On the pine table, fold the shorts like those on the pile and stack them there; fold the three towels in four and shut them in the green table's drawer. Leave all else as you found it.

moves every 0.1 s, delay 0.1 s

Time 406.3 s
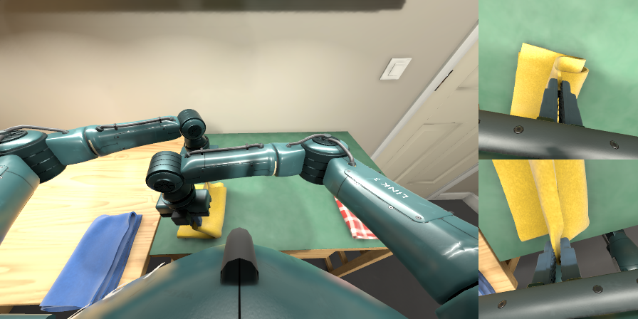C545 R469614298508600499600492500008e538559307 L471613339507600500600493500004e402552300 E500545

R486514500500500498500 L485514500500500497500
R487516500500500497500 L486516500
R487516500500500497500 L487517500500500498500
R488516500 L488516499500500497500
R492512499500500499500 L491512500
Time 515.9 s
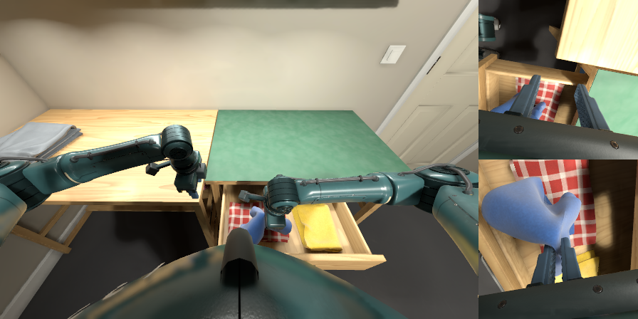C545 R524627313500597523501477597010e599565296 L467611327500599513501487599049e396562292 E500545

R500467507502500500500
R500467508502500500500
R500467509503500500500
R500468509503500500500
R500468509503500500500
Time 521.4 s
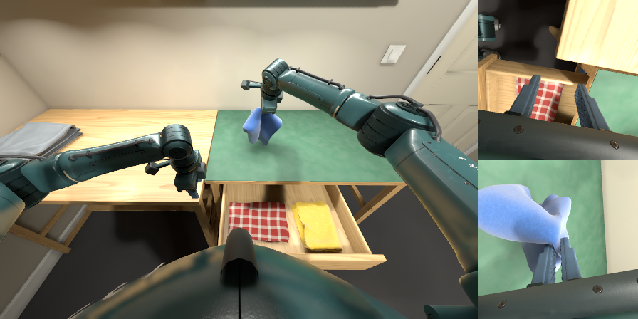C545 R526585403501581558501442581009e571544311 L467610327500599513501487599049e396561293 E500545

R499509487499500500500
R499506484499500500500
R499504483498500500500e512500497
R499503484e512497497
R499503484499500500500e511500497
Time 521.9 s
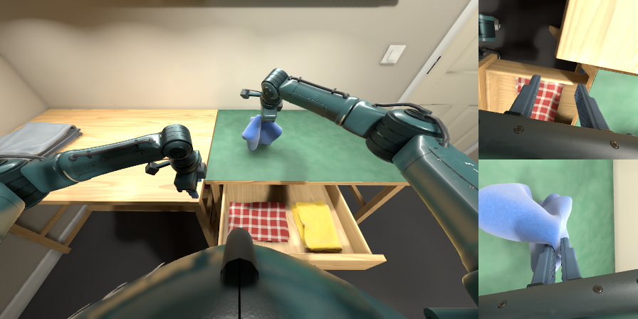C545 R525589395501583556501444583009e577545310 L467610327500599513501487599049e396561293 E500545

R499505483498500500500e511503496
R499506483
R498507483499500500500
R499507485498500500500
R499508485
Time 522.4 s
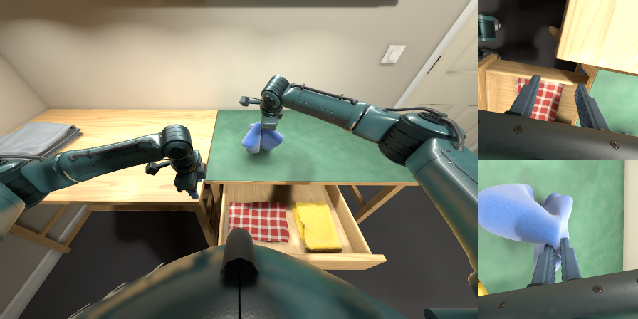C545 R525592386501584554501446584009e582547308 L467610327500599513501487599049e396561293 E500545

R499509485
R499510486498499500500
R499511486
R499512487498500500500
R499513488
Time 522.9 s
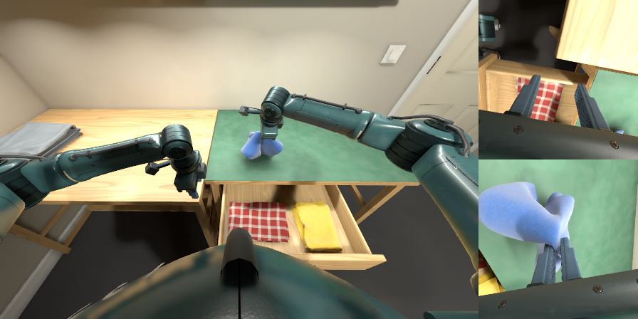C545 R524598378500586552500448586009e586550306 L467610327500599513501487599049e396561293 E500545

R499513488498500500500
R499513488498500500500
R499513489498500500500
R499514490498500500500
R500515490498500500500
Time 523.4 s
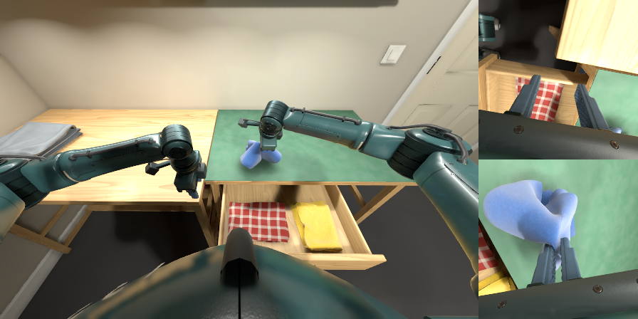C545 R523605372500587549501451587009e587554305 L467610327500599513501487599049e396561293 E500545

R500515490498500500500
R500515491498500500500
R499515492498500500500e502503498
R499516492498500500500
R499515492498500500500
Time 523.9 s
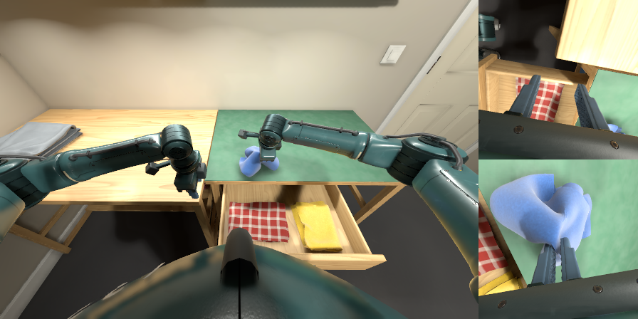C545 R523614367500589547501453589009e588557304 L467610327500599513501487599049e396561293 E500545

R500516492498500500500
R500516492498500500500
R500517492498500500500
R499516493498500500500
R499516494
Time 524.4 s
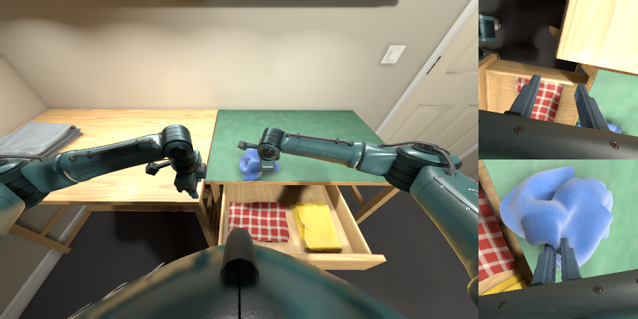C545 R523623362500590544501456590009e588562303 L467611327500599513501487599049e396561293 E500545

R500512495498500500500
R501508496
hold
hold
hold
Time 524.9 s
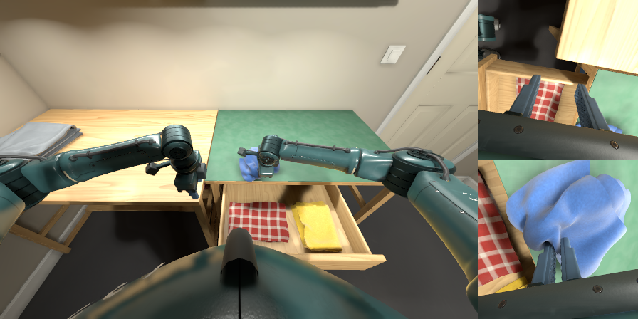C545 R523627361500590543501457590009e588563302 L467611327500599513501487599049e396561293 E500545

hold
R500501498495500500510
R500499496490500500514
R500498495489500500500
R500496496490500501509
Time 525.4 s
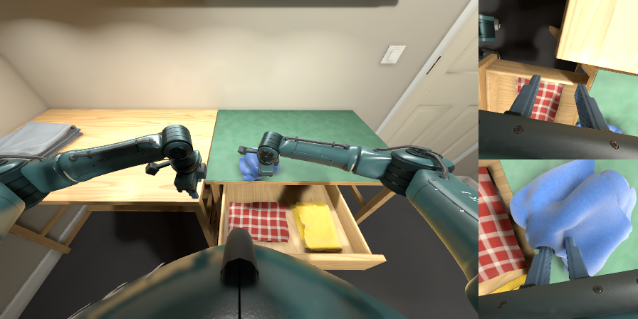C545 R523627359500594533501467594023e587562303 L467611327500599513501487599049e396561293 E500545

R500496496490500501500
R499496496490500500507
R499496496490500500500
R500496496490500500507
R501498496494500500500
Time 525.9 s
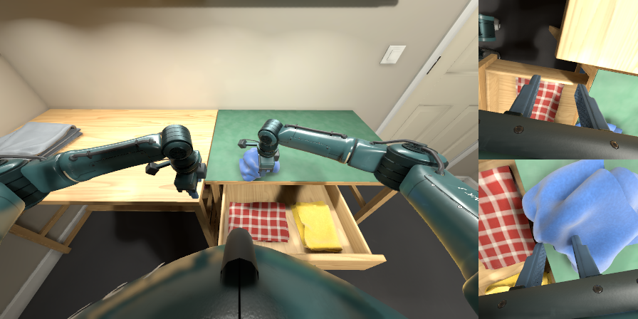C545 R523624357499599514501486599043e584561305 L467611327500599513501487599049e396561293 E500545

R500500497498500500507
R500500496
R500500496
hold
hold
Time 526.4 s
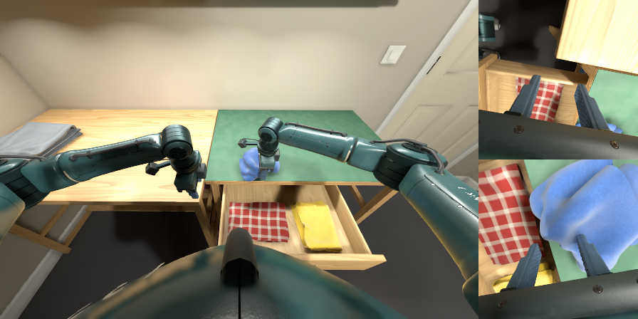C545 R523624355499599513501487599050e584561305 L467611327500599513501487599049e396561293 E500545

hold
R500494499
R500486498
R501478498e506487501
R504474498
R512477496500500500500
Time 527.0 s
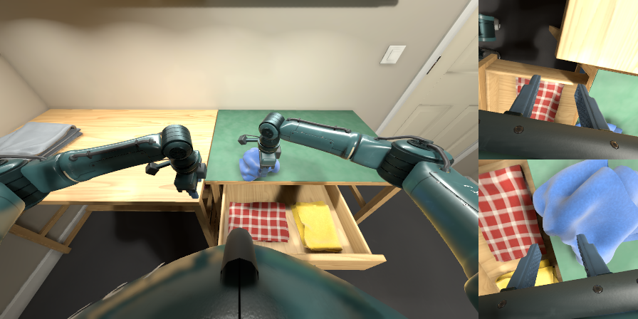C545 R523617354499599513501487599050e586556305 L467611327500599513501487599049e396561293 E500545

R519482496501500500500
R525487497
R528492498
R530496498
R530497498
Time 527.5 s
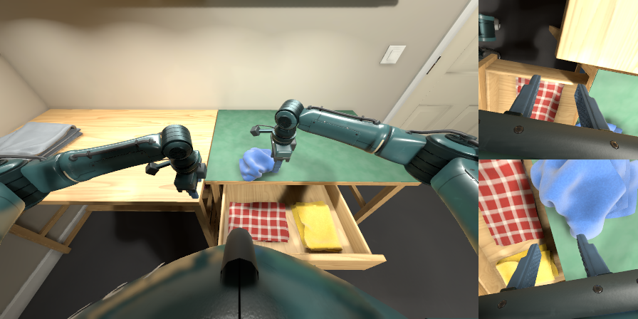C545 R536609353499599514501486599050e598553300 L467611327500599513501487599049e396561293 E500545

R529498498
R530499499
R530499499
R528499498501500499500e517494487
R521500499
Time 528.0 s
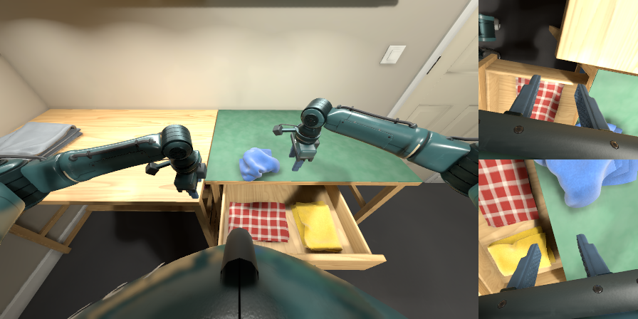C545 R552608352499599514501486599050e609552292 L467611327500599513501487599049e396561293 E500545

R513499500
R506500500
hold
hold
R498502502500500501500 L506501504501500500503
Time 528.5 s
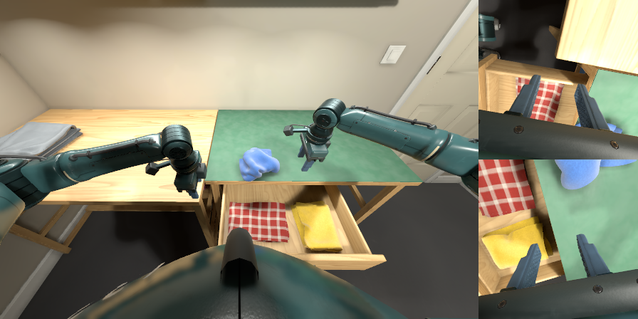C545 R558608352500599515501485599050e611551290 L467611327500599513501487599049e396561293 E500545

R495503504 L514502509501500499500
R491504506500500502500 L522502514
R489505507501500502503 L528503517501500498500
R488505508501500502500 L530503518501500498500
R488505509501500502500 L530503519501500498500
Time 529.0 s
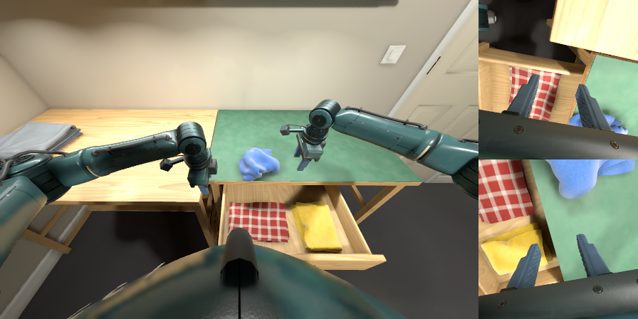C545 R553610354497599515501485599053e607553293 L477612333503599515500485599052e407563300 E500545

R488505508501500503500 L530503519501500497503
R488506508 L530504519501500497500
R488506508501500502500 L530503519502500498500
R488505508501500503500 L530503519502500498500
R488505508501500503503 L531503519501500497500
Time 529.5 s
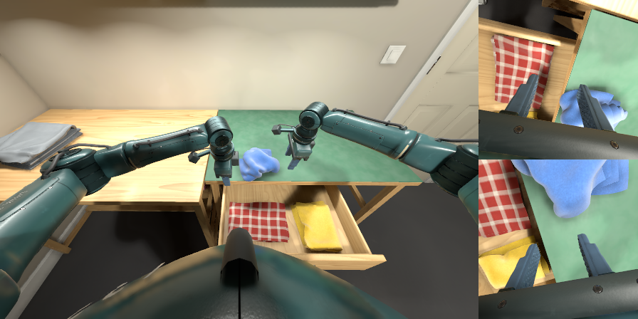C545 R547613359493598517502484599053e602555296 L494614344507598516499484599055e423564306 E500545

R489505508501500502500 L529502518501500497500
R492504506 L521502513
R495502503500500501500 L513501508
R497501501 L506500504
hold
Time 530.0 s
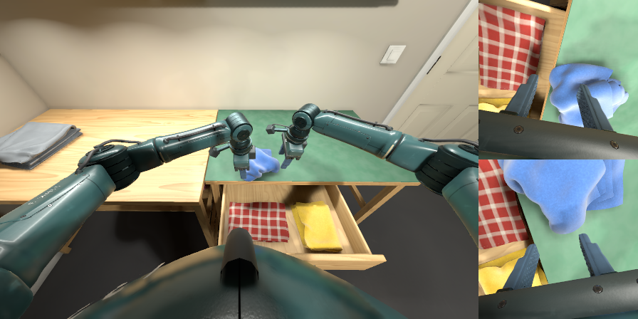C545 R542615362490598517503483598056e599557298 L506615351510598517499483599055e434564308 E500545

hold
hold
R499503501501500500496 L501503502500500499500
R497506502502500500490 L503506504500501499496
R495510503502501500500 L504508506500501499500
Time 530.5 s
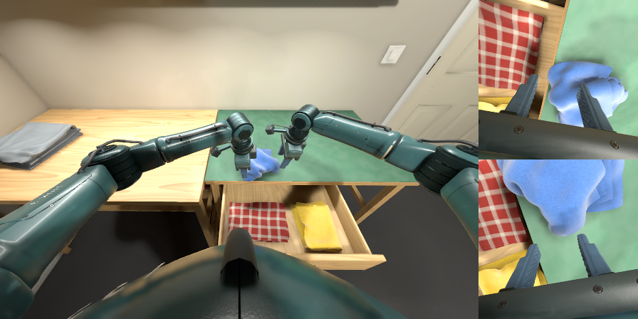C545 R541617363490598519503482598046e599557298 L507616352511598517499483599053e434565308 E500545

R495512504503501501495 L504510507500500498494
R495514503503500501500 L504513506
R497515502503500500500 L504514503500500499500
R497515501 L503514501
R498515500 L501514500
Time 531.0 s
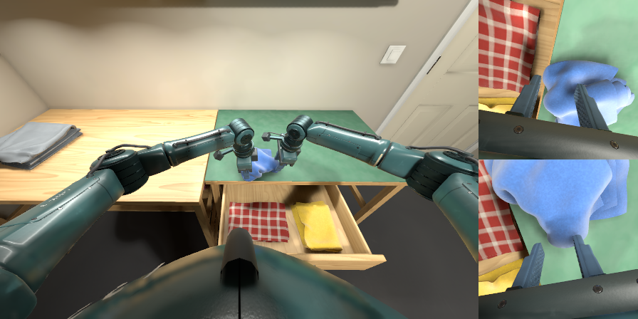C545 R539624364489597523504477597041e597561298 L509623355513598517499483599047e437568307 E500545

R498515500 L500515499
R499514500e497503501 L500515500
R500511500 L500511500
R501506500 L501507500
R500503500
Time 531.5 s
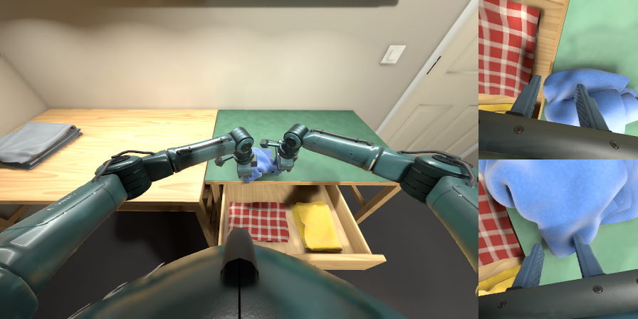C545 R538631364489597523504477597041e596563298 L509629355513598517499483599047e438571306 E500545

hold
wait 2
R500501500 L500502500
R500502500
L500503500
R500502501
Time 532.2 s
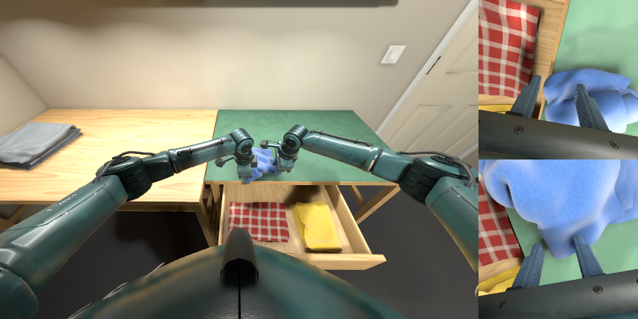C545 R538631364489597523504477597042e596564298 L509629355513598517499483599047e438571306 E500545

R500502501 L501503500
hold
R500502500 L500503500
hold
R500502501 L500503500
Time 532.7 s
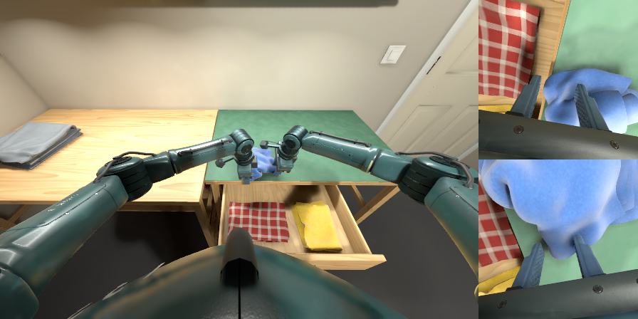C545 R538632364489597523504477597042e595564298 L509630355513598517499483599047e438571306 E500545

R500502501
R500502500 L500503501
R500502500
R500502501 L500503500
R500502501 L500504500
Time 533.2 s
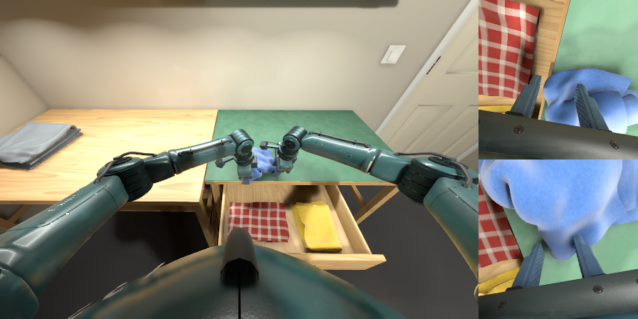C545 R538632365489597524504477597041e595564298 L509630355513598517499483599047e438571306 E500545

hold
R500502500
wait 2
R500502501500500500494 L500503500500501500493
R500503502 L500502501503501500500
R500503503499500500490 L501502502506500500490
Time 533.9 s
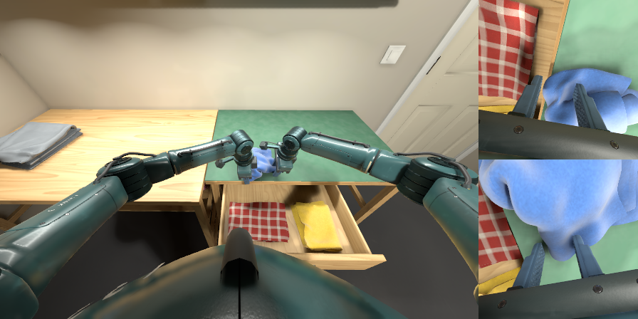C545 R538633365489596524504476597036e595564298 L509631355513597520499480598040e438572305 E500545

R500503502500500500500 L501502502506500500500
R500503501502500500490 L501503502505500500490
R500503502504500500490 L501503502505500499490
R500503502505500499495 L501503502506501499493
R500503502506500499500 L500504503508501500500
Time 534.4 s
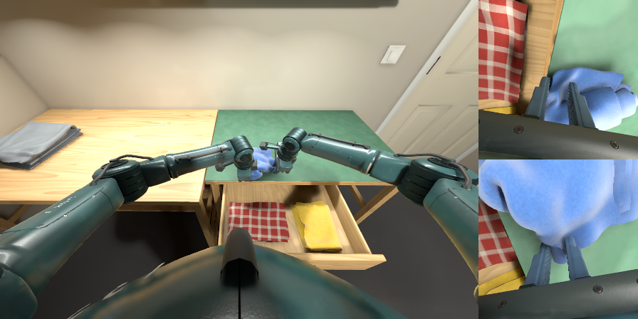C545 R538633366490595530504471596018e596565298 L510631357514594531499469595020e435573305 E500545

R500504502507500500492 L500504504508500500491
R500503503508500500500 L500503504507500500500
R501504503508500500493 L500504504505500500495
hold
R500503502501500500494 L500503503501499500495
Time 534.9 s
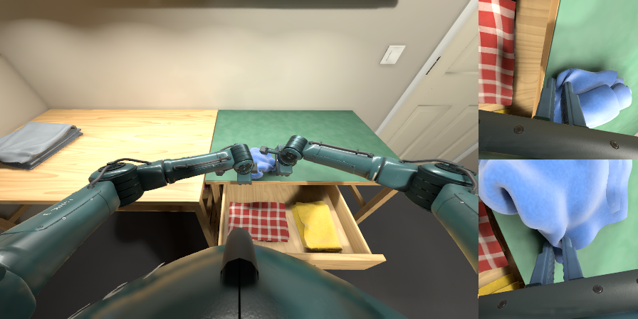C545 R538633367489590541503459591012e599566296 L510631357515590541499459591010e433574304 E500545

R500503502500500500494 L500503503500499500495
R500503502500500500494 L500503503500500500500
L500504503
hold
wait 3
R501501502 L499501503500499501500
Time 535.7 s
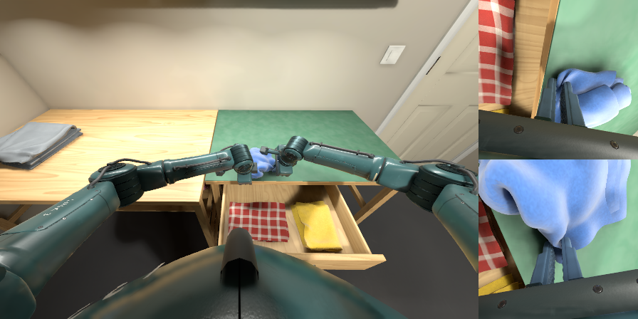C545 R538633367489590541503459591011e599566296 L510631358515590541499459591008e433574304 E500545

R501497502500501499500 L498498504
R502493501 L497494505499498502500
R502489501500501500500 L497490504499498502500
R503486500 L497488504500498502500
R503486500499501500500 L497487504500498502500
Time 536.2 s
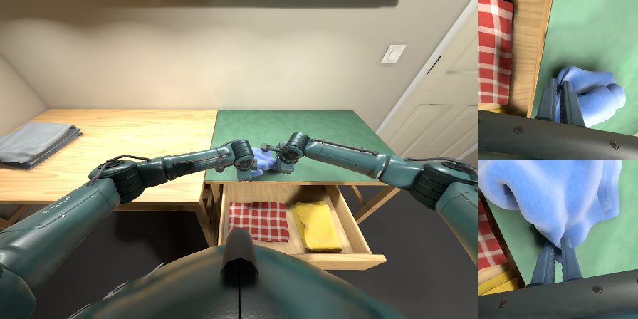C545 R539628367491591541504459591010e600564295 L508627359511591540497460591008e434572305 E500545

R503486500499501499500 L497487503499499502500
R503486500499500498500 L497487503499499502500
R503487499499500498500 L496487503500500502500
R503487498 L496487503500500502500
R503487498499500498500 L496488503499500502500
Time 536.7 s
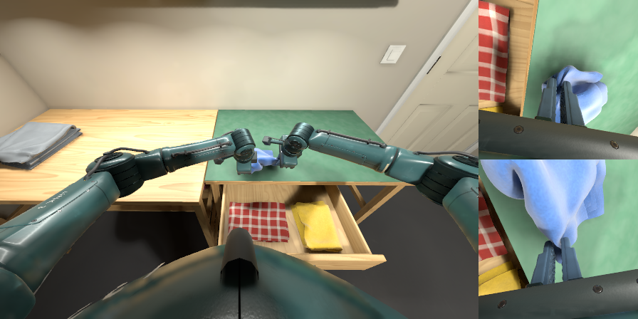C545 R541620366493591540504460592010e601560295 L506620360507592539498461592008e434568306 E500545

R503488498 L497487504499500502500
R503488498499500498500 L496487504
R504487498 L496488503499500501500
R503488498499500499500 L495488503499500502500
R503489498499500498500 L496488504
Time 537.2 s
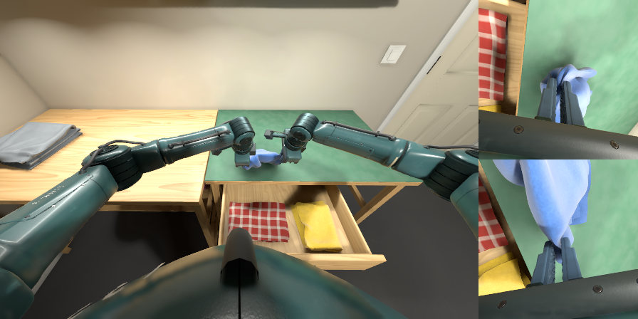C545 R543614365496592538503462592010e603557296 L504613362504592538499462593008e434564308 E500545

R503492498 L497491502500500501500
R502495498 L498494501
R501498499 L499497501500500501500
hold
hold
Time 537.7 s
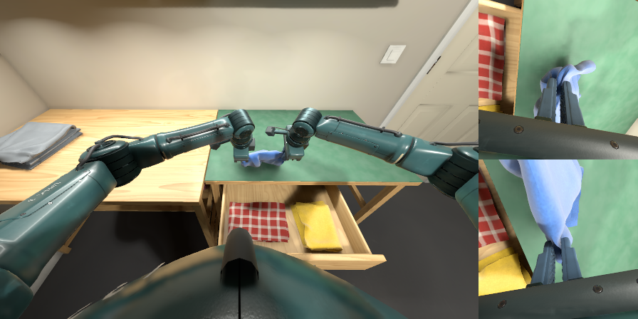C545 R544611364497592538502462592010e603556296 L503610363503593538500462593008e434562308 E500545

hold
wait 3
R500496500 L500496500499500500500
R500491500499500499500 L500491501
R501486500 L499486502499501501500
R501483500 L499484502
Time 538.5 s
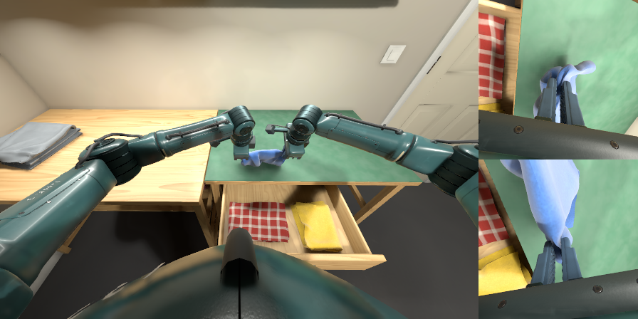C545 R544608364498593537502463593010e603554296 L503606363503593537500463593007e434561309 E500545

R501481500499501500500 L499481502
R501481501498501499500e499488503 L499481502499501501500
R501481501 L498482502
R501481500499501499500 L498481502499501501500
R501481500 L499481502
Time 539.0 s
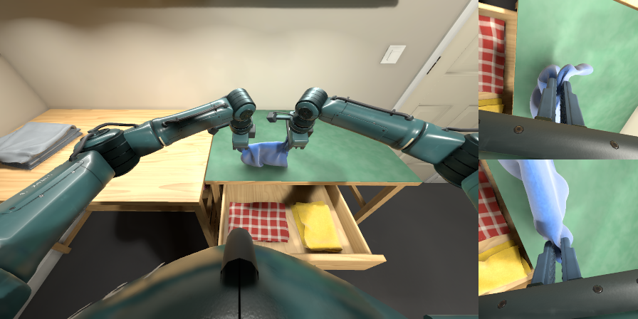C545 R544597365500594535503465593010e603549297 L502596364502594535502465594007e435555310 E500545

R501481501499501499500 L499481502499501501500
R502482500 L499482502
R501482500 L499483502499501501500e501487502
R501486500499501499500 L499487501
R501492500 L500492501
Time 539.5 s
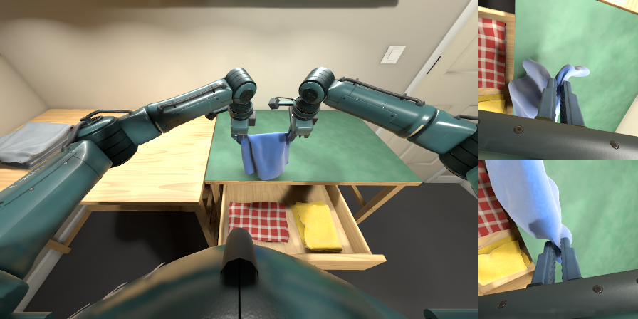C545 R545587365502594534504466594009e602545299 L502587365502594534504466594007e436549312 E500545

R501496501 L500496501
hold
R500500500
hold
hold
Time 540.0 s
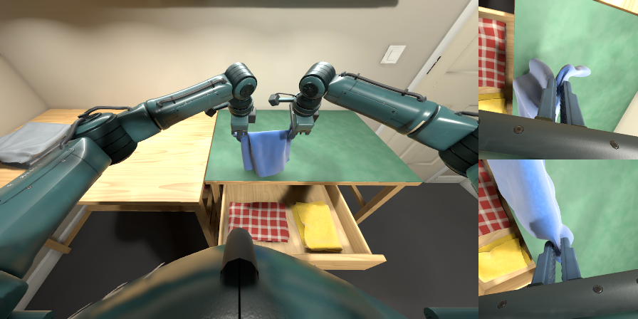C545 R545586365502594534504466594009e602544299 L502586365502594534504466594007e436549312 E500545

hold
hold
hold
hold
hold
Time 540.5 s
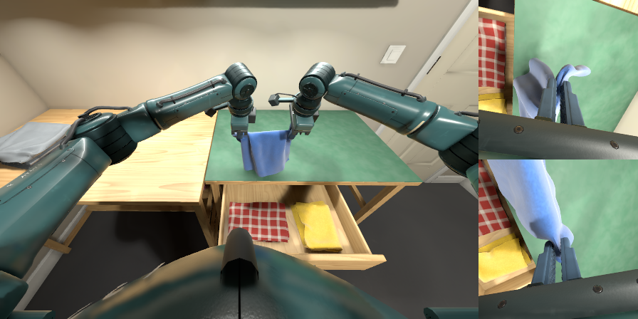C545 R545587365502594534504466594009e601544299 L502586365502594534504466594007e436549312 E500545

hold
hold
L499500499
R502500500 L498500499
R503500500 L497500500
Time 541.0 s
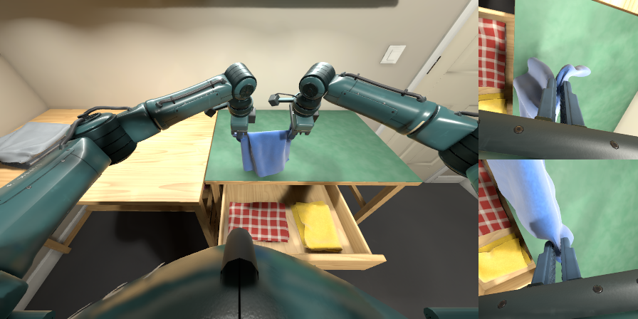C545 R545587365502594534504466594009e602544299 L502586365502594534504466594007e435549312 E500545

R504500500 L496500500
R505500500 L495500500
R506500500 L494500500
R500500500 L500500500
hold
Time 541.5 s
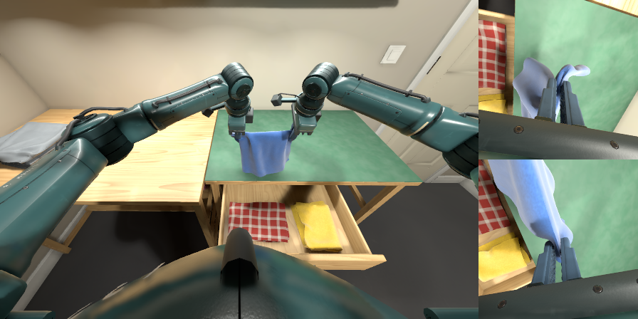C545 R546587365501594534504466594009e602545298 L501585365502594534504466594007e434549311 E500545

hold
hold
hold
hold
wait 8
R492497500 L492498500
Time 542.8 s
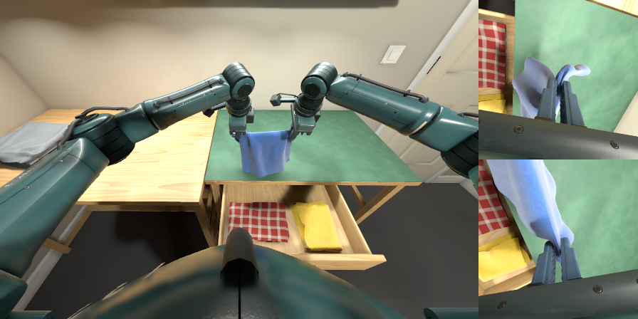C545 R546587365502594534504466594009e602545298 L501585365502594534504466594007e435549311 E500545

R483493500 L483494500
R474489500500500500500 L473490500
R468487499 L467487500
R464486499 L464486500
R466487500 L465487500
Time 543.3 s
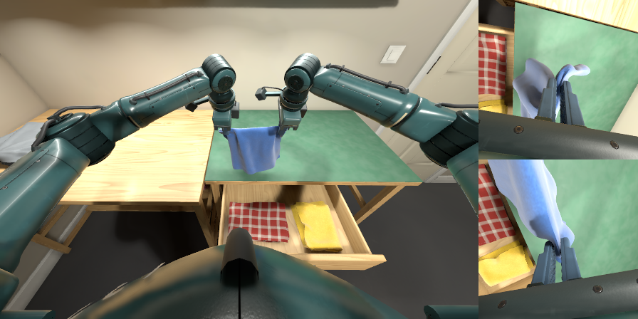C545 R531581365502594534504466594009e592542305 L486580365502594534504466594007e422548309 E500545

R474490500 L474491499
R485494500 L484494500
R494497500 L493497500
hold
hold
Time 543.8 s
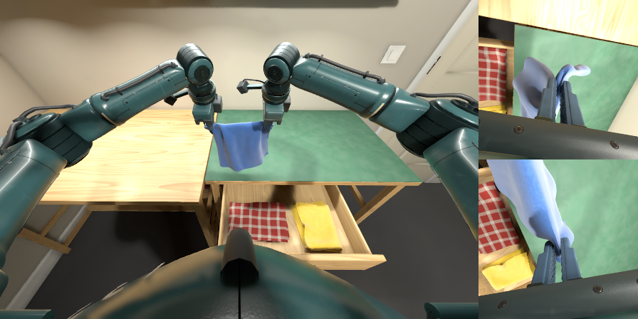C545 R523578365502594534504466594009e585540307 L478577365502594534504466594007e416547307 E500545

hold
hold
hold
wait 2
B500502500
B500505500
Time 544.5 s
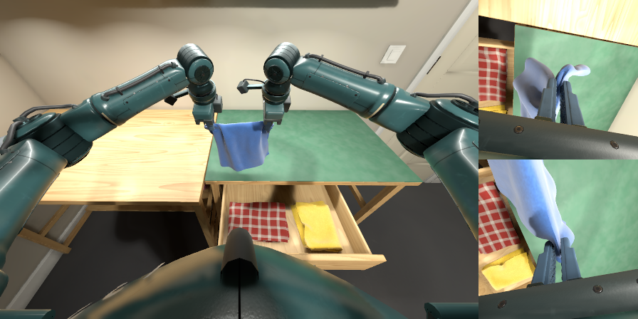C545 R523578365501594534504466594009e585541307 L478577365501594534504466594007e416547307 E500545

B500510500
B501514500
B501518500
B501521500
B501524500
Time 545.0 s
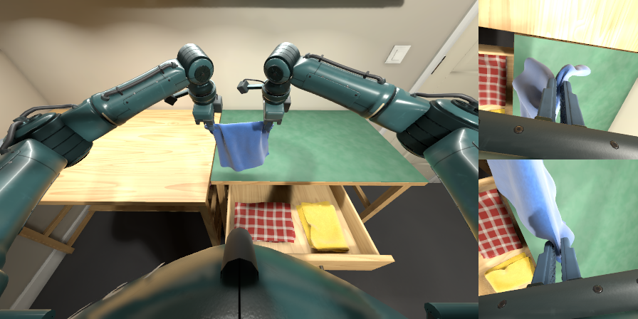C545 R523578365501594534504466594009e585541307 L478577365501594534504466594007e416547307 E500545

B501527499
B502530499
B502532500
B501534500
B501536500
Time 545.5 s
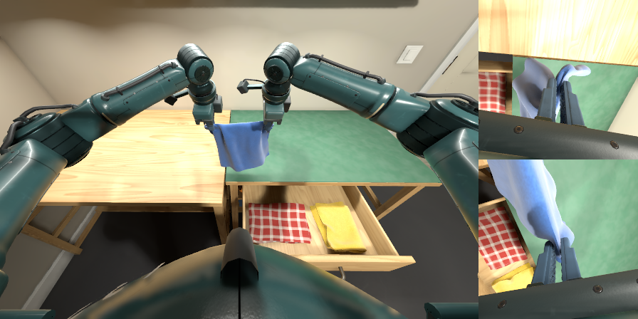C545 R523578365502594534504466594009e585540307 L478577365502594534504466594007e416547307 E500545

B502537500
B502537499
B502537499
B502536500
B501535500
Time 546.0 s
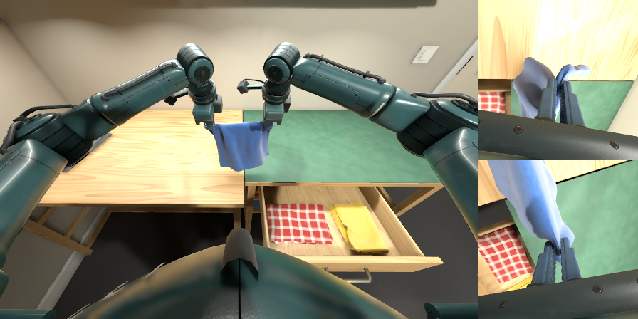C545 R523578365502594534504466594009e585541307 L478577365502594534504466594007e416547307 E500545

B501535500
B502533500
R500500500 B502530500
B501528499
B501525499
